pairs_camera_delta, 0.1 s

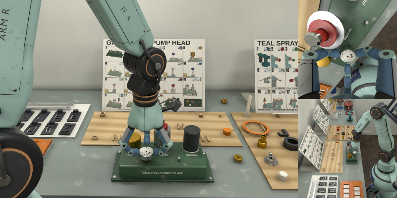R -7 139 665, 1 89 46, -5 46 -89, 41, tips 0 -28 132, 26 13 132, -24 15 132. Base. Camera 501, 0 -89 -45

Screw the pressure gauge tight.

position x=+5 y=-41 z=-17 rotation rx=+0.0 ry=-0.4 rz=-0.2 grip=+3 thumb thumb_x=+0 thumb_y=-2 thumb_z=+0 index index_x=+1 index_y=+1 index_z=+0 middle middle_x=-1 middle_y=+1 middle_z=+0
